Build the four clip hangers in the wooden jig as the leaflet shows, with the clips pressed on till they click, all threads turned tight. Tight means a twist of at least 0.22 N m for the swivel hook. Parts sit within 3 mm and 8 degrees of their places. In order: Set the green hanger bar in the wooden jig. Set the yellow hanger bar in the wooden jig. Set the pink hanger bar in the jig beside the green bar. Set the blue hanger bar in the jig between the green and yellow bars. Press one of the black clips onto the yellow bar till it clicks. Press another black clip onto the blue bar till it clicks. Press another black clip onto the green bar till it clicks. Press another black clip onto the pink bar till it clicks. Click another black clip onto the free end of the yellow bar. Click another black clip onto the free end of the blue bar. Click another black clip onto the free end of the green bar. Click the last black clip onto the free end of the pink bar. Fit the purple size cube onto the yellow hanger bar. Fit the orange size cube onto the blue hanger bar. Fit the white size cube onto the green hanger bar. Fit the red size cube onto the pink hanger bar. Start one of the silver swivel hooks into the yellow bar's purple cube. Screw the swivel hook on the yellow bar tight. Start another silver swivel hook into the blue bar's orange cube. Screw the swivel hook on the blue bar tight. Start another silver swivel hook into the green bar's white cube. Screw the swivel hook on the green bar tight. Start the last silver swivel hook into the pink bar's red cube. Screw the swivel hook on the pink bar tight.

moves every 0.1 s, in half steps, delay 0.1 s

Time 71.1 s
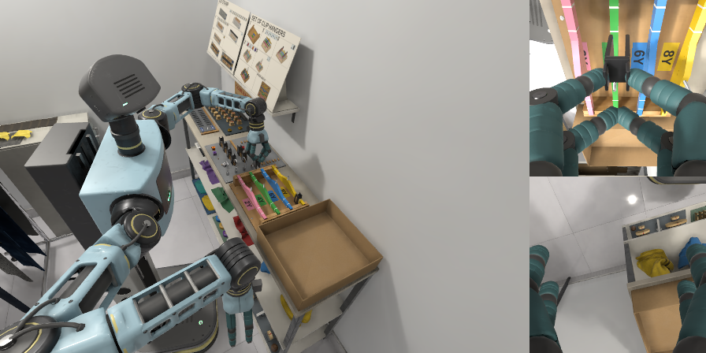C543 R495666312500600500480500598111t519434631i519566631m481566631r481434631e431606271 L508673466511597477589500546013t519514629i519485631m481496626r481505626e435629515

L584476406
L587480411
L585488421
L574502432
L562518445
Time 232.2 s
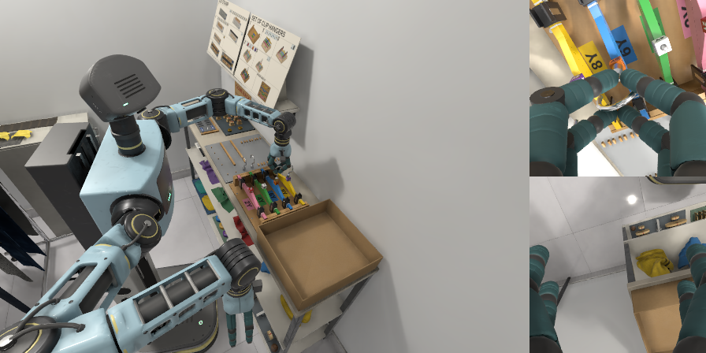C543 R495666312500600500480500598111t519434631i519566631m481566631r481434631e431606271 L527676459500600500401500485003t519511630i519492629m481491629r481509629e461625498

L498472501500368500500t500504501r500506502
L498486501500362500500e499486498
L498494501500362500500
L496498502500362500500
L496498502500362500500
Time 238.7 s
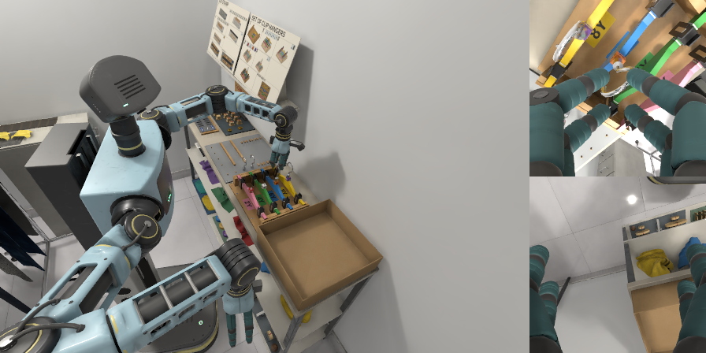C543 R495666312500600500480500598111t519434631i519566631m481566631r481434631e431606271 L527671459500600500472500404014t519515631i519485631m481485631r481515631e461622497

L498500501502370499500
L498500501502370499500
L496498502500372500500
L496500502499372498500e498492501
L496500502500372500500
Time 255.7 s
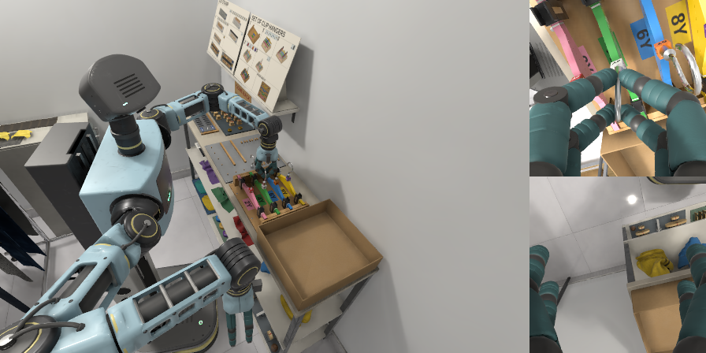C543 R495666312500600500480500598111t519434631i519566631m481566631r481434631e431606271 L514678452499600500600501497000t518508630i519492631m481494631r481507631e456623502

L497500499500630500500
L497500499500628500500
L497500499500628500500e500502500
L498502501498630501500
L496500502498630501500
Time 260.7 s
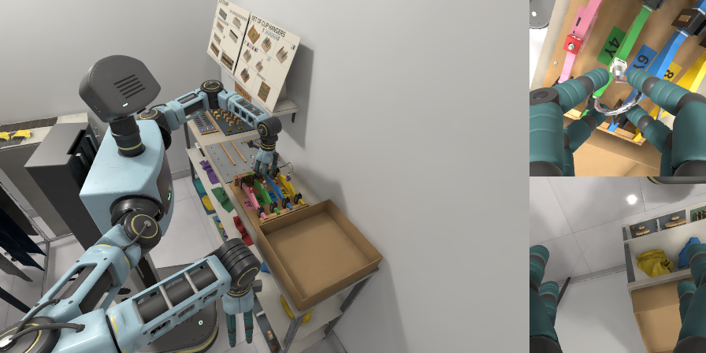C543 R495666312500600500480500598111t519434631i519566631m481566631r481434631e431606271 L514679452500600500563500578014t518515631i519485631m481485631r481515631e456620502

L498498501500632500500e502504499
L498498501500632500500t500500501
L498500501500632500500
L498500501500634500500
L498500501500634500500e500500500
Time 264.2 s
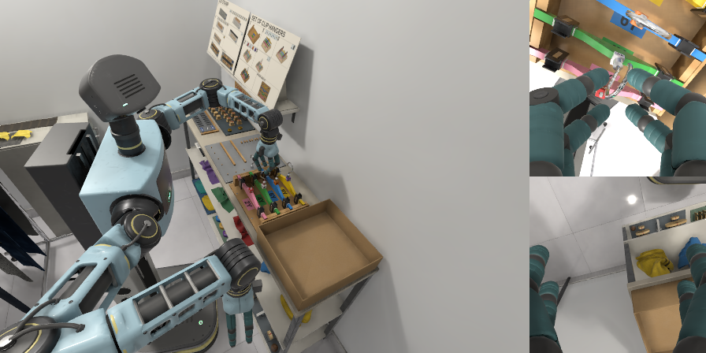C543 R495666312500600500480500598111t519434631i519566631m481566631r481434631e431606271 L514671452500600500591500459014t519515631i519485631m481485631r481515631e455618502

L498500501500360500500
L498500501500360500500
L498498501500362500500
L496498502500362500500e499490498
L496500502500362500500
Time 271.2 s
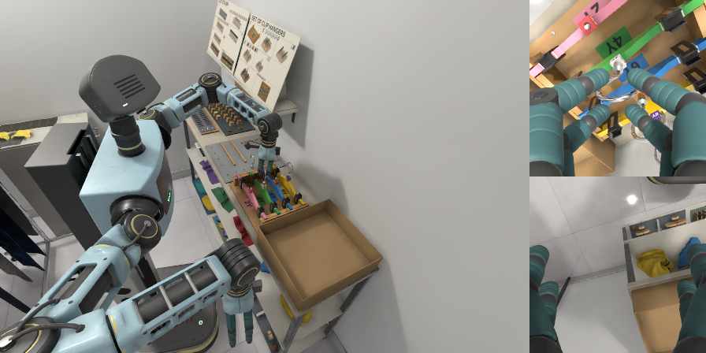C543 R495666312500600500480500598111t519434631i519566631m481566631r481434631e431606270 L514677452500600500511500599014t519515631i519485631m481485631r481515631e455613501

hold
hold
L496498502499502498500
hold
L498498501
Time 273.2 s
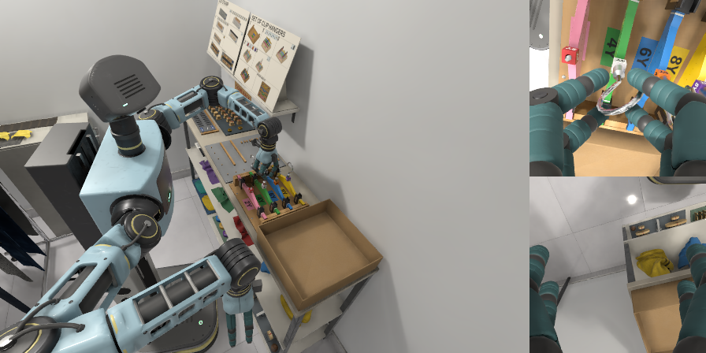C543 R495666312500600500480500598111t519434631i519566631m481566631r481434631e431606271 L514679452500600500581500558014t519515631i519485631m481485631r481515631e456616501

L498500501500636500500m500499501
L498500501500636500500
L498500501500636500500t499500500
L498500501500636500500e500500500
L498500501500636500500
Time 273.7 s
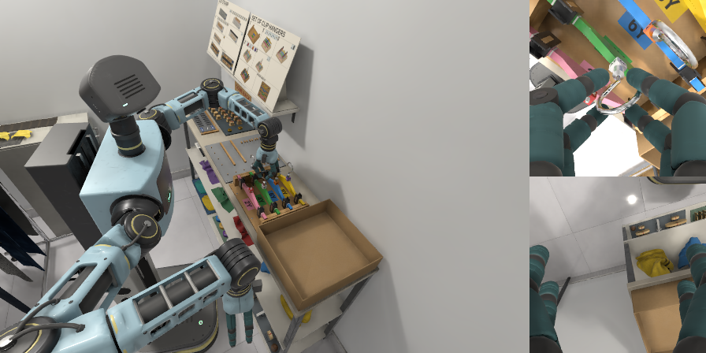C543 R495666312500600500480500598111t519434631i519566631m481566631r481434631e431606271 L514679452500600500590500457013t519515631i519485631m481484632r481515631e456618501

L497500499500636500500
L497500499500636500500m500501500
L498500501500636500500t500501500
L498498501498636501500m500501499
L498498501498636501500e497504503
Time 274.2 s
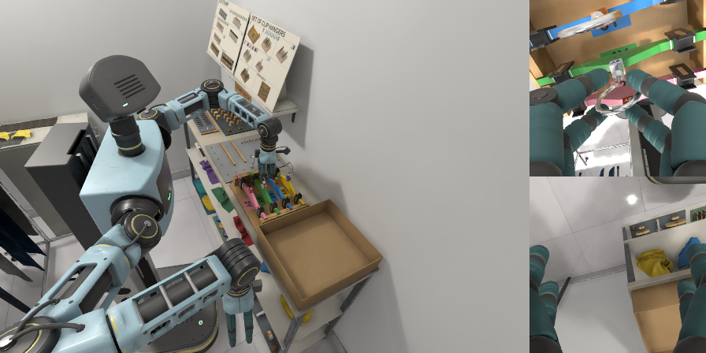C543 R495666312500600500480500598111t519434631i519566631m481566631r481434631e431606270 L514679452500600501507501400013t518514631i519485631m481484632r481515631e456619501

L498500501500636500500
L498500501499636498500
L496498500500636500500
L496496502500624500500
L498484501500556500500t501501501
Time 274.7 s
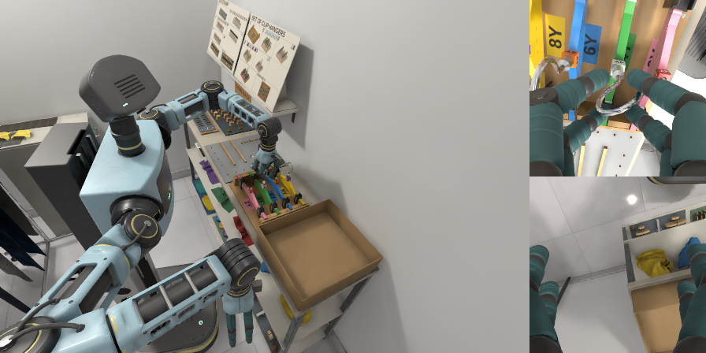C543 R495666312500600500480500598111t519434631i519566631m481566631r481434631e431606271 L514679452500600500416500445014t518515631i519485631m481485631r481515631e456620502

L498472501500478500500e499484498
L498462501500414500500t501501500e498474496
L498462501500382500500t500500499
L498472501500370500500
L498486501500368500500t499499500
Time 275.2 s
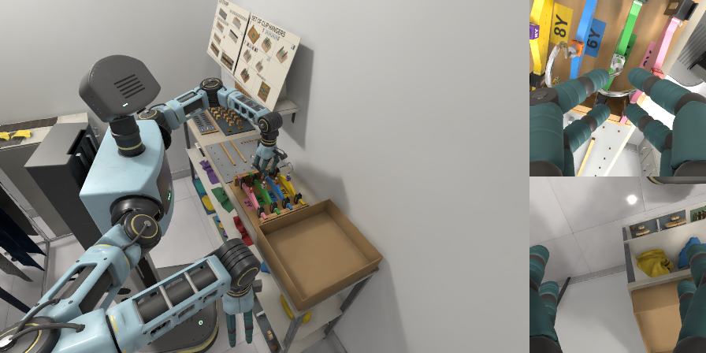C543 R495666312500600500480500598111t519434631i519566631m481566631r481434631e431606271 L514673452500600500440500420014t519516631i519485631m481485631r481515631e456617502

L498494501500368500500
L498498501499366498500e499488498
L498498501499366498500
L496500502500366500500
L496500502500368500500
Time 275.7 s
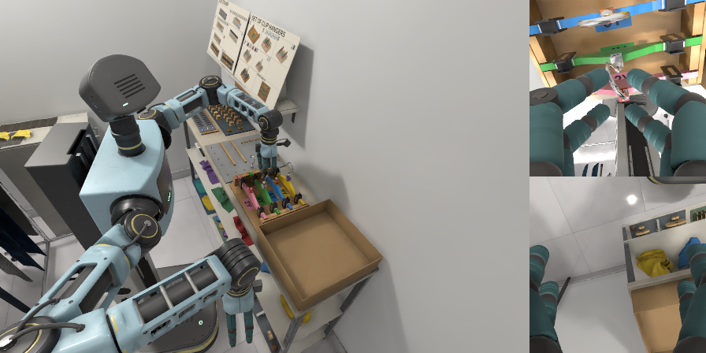C543 R495666312500600500480500598111t519434631i519566631m481566631r481434631e431606271 L514672452500600500548500412014t518515631i519485631m481485631r481515631e455615501

L498500501500368500500
L498498501500368500500e500488496
L498498501500366500500
L498500501500366500500
L496504502500368500500
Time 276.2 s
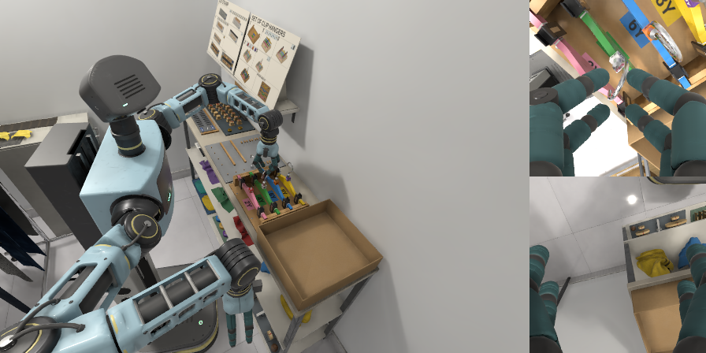C543 R495666312500600500480500598111t519434631i519566631m481566631r481434631e431606271 L514672452500600500599500487014t518515631i519485631m481485631r481515631e455613501

L496516502500370500500e503494497
L498530501500384500500e503498497
L498536501500434500500
L498536501500496500500
L496522502500560500500
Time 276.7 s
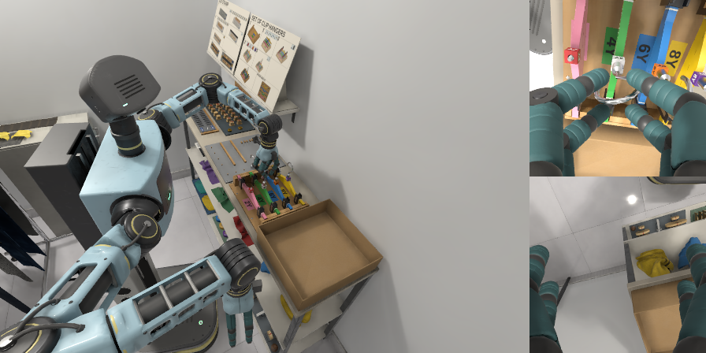C543 R495666312500600500480500598111t519434631i519566631m481566631r481434631e431606271 L514677452500600500579500562014t518515631i519485631m481485631r481515631e455613501

L496510502500604500500
L498502501500628500500
L498500501500634500500e501508502
L498500501500636500500
L498500501500632500500m500499501
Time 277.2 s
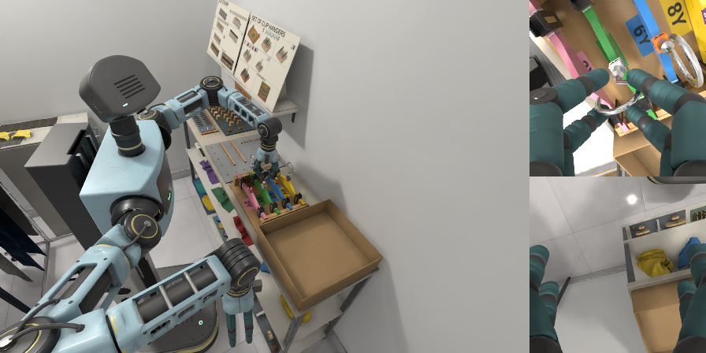C543 R495666312500600500480500598111t519434631i519566631m481566631r481434631e431606271 L514679452500600500596500473013t518515631i519485631m481485631r481515631e456616501

L498500501500610500500
L496500502500586500500t501501500
L496500502499568498500
L498500501499562498500e500498500
L498500501500562500500
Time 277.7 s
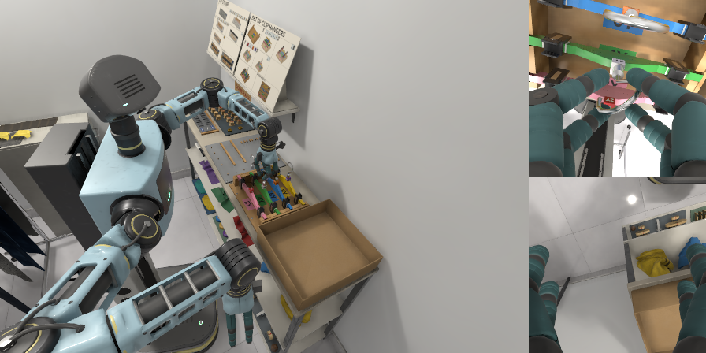C543 R495666312500600500480500598111t519434631i519566631m481566631r481434631e431606270 L514679452500600500560500420013t519515631i519485631m481486631r481515631e456617501

L498500501500562500500t499501500
L498500501500562500500m500497501
L498500501500562500500
L498500501500562500500
L498500501500558500500
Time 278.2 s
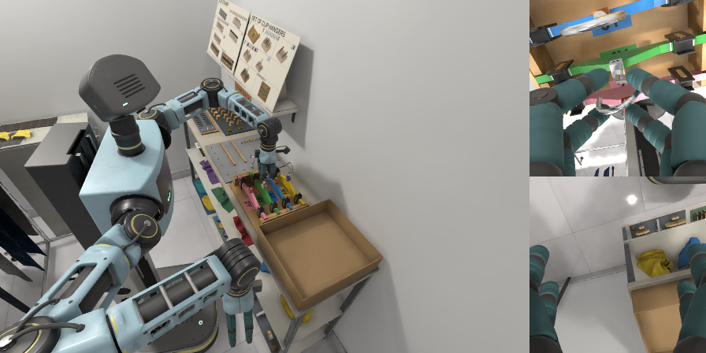C543 R495666312500600500480500598111t519434631i519566631m481566631r481434631e431606271 L514679452500600501511501401013t519514631i519485631m481486631r481515631e456618501

L498500501500540500500
Lt499502501m500496501
Lt498503501
hold
hold
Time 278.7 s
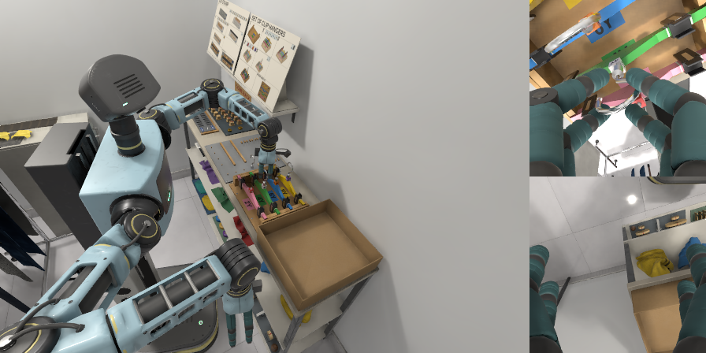C543 R495666312500600500480500598111t519434631i519566631m481566631r481434631e431606270 L514679452500600501495501400013t519514631i519485631m481486631r481515631e456618501

Lm500495501
L498498501500488500500
L498496501500462500500
L496486502499454498500t499503501
L496470502499468498500
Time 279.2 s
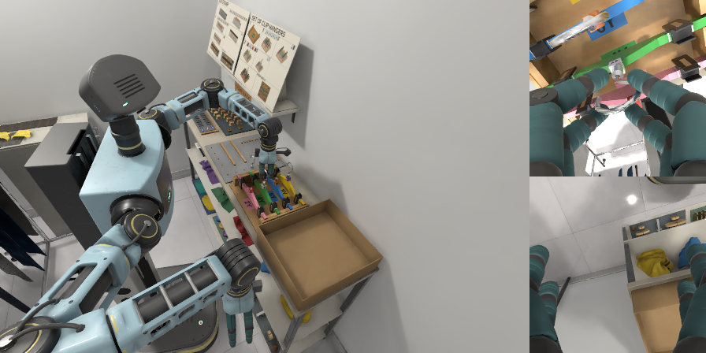C543 R495666312500600500480500598111t519434631i519566631m481566631r481434631e431606270 L514679452500600501508501400015t518516631i519485631m481483631r481515631e456618501

L496456502500484500500t501500500i500499501m500500499r500501500
L496448506500486500500m500502500e495474498
L494454520500474500500t501499499m500502499
L489472543499458498500
L481500568501438497500
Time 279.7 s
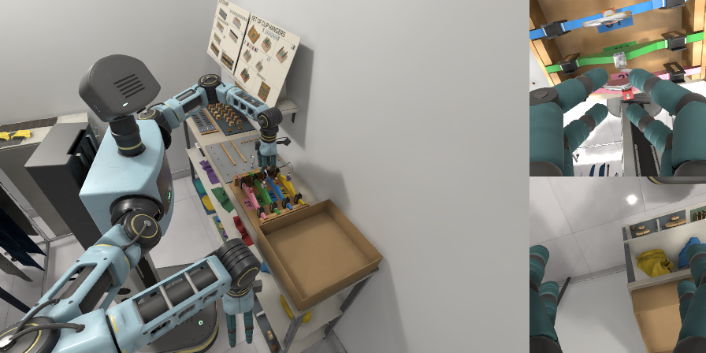C543 R495666312500600500480500598111t519434631i519566631m481566631r481434631e431606271 L513669454500600500528500404016t518516631i519484631m481483631r481516631e454614502

L474524591500420496500
L472540606500406496500
L471548613500398496500
L469552614500394496500
L469552614499394494500
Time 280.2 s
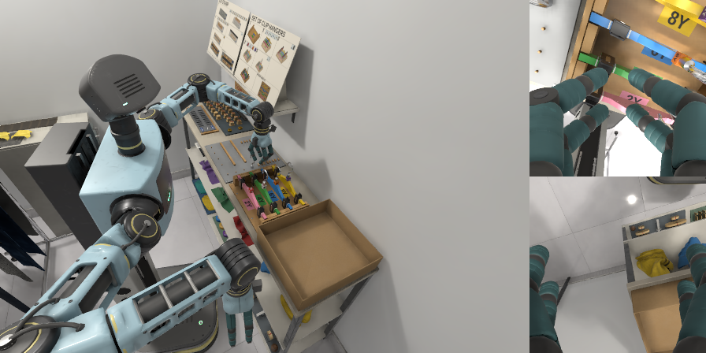C543 R495666312500600500480500598111t519434631i519566631m481566631r481434631e431606271 L508676475503600501582498442016t519516631i519484632m481484631r481516631e441618512

L469552614497394495500e428520529
L471550613497394495500
L474550605497400495500
L478548590497414495500
L482544566499432494500
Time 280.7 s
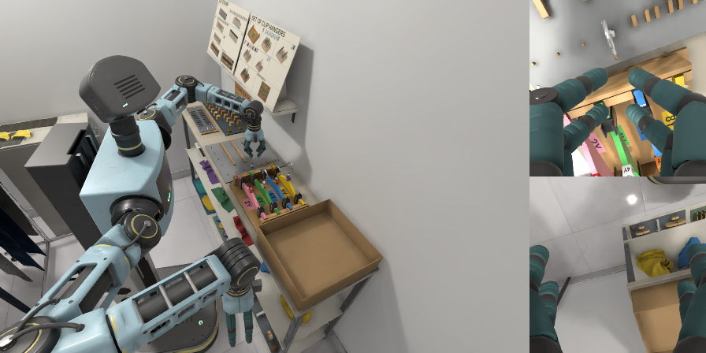C543 R495666312500600500480500598111t519434631i519566631m481566631r481434631e431607270 L501689502506600502596493526016t519516631i519484632m481484631r481516631e424624518

L488538536500454496500
L493526514501474497500
L497514503
hold
hold
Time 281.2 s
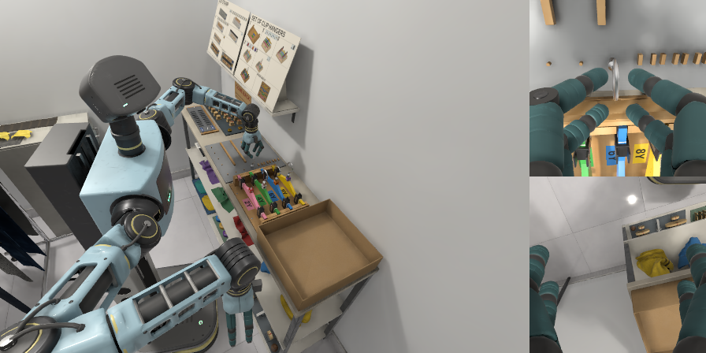C543 R495666312500600500480500598111t519434631i519566631m481566631r481434631e431607270 L500695507508600504588492546016t519516631i519484632m481484631r481516631e421626519

hold
L497514499
L497530499500502500500
L497536499
L499530498t500496500i500506499m500504500r500494499
L497520499r500494499
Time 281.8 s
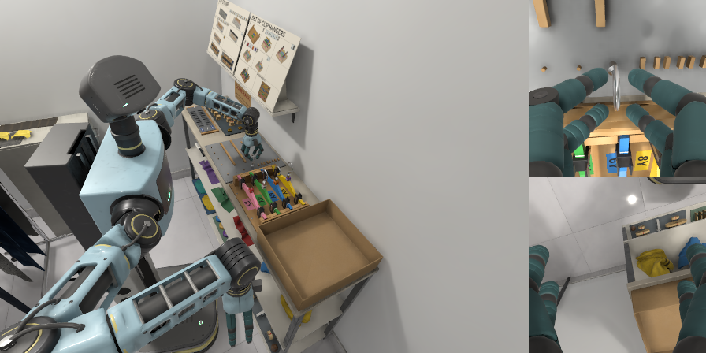C543 R495666312500600500480500598111t519434631i519566631m481566631r481434631e431607270 L500700507507600504589492545015t519516631i519485631m481484631r481515631e422627519

L497512499t500496500i500506500m500504500r500495500
L497506499t500496500i500505500m500504500r500496500
Lt500496500i500504500m500504500r500496500
Lt500496500i500505500m500504500r500495500
Lt500501500i500501500m500504500
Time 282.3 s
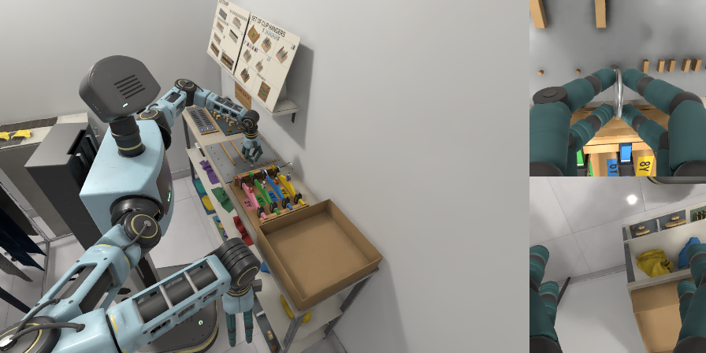C543 R495666312500600500480500598111t519434631i519566631m481566631r481434631e431607270 L499702507507600504589492545002t518510631i519491631m481490631r481508631e423628519

Lt500497499i500505498m500504499r500496499
Lt500492497i500512494m500511495r500490495
Lt500487494i500518490m500517491r500483490
Li500519490m500518490r500482490
Lm500517491
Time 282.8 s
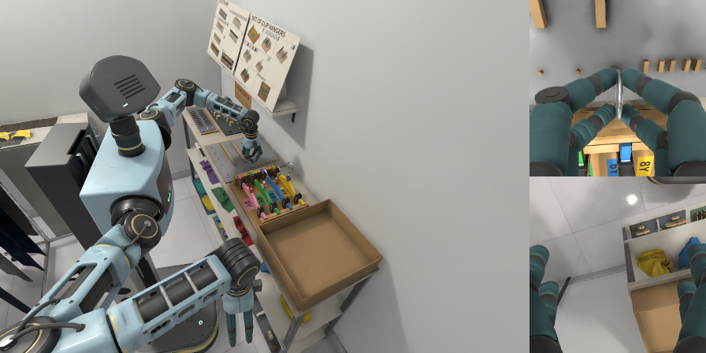C543 R495666312500600500480500598111t519434631i519566631m481566631r481434631e431607271 L499702507507600504589492545000t518509630i519493631m481492630r481507630e423628519

L499496498t500491496i500516492m500514493r500486493
L499482498500496500500t500493497i500513494m500511495r500489494
L500466496500490500500
L501450478497472499500
L504440456497450499500
L506438427496428500500t500492496i500514493m500512494r500488494
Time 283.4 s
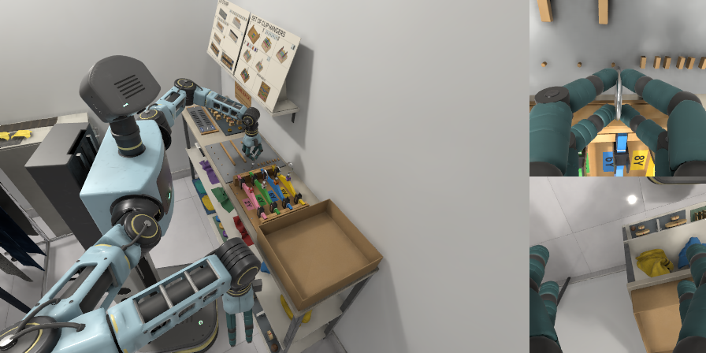C543 R495666312500600500480500598111t519434631i519566631m481566631r481434631e431607270 L500697505507600504585492551000t518509630i519493631m481492630r481507630e422627519

L509440405496414500500t500490496i500516492m500514493r500486493e543474489
L509444390495408498500t500489495i500517491m500515492r500484492e551468483
L507448387497404497500i500518490m500516492r500483491
L502450385496404500500
L499448384496406500500
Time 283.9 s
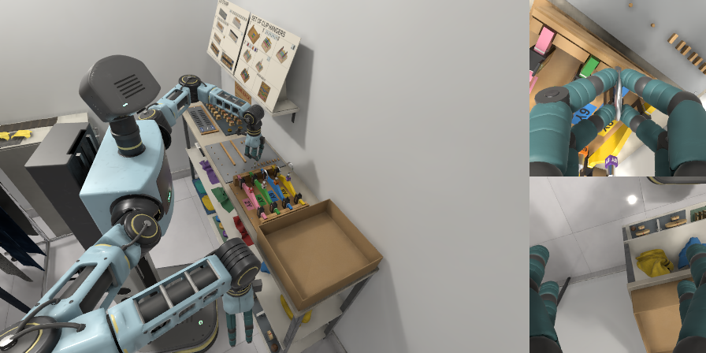C543 R495666312500600500480500598111t519434631i519566631m481566631r481434631e431607270 L502684485506600506537493592000t518509630i519493631m481492630r481507630e431621516

L494448384496414500500
L491450385496428502500
L485454388495454504500
L486462394
L486478409495494504500
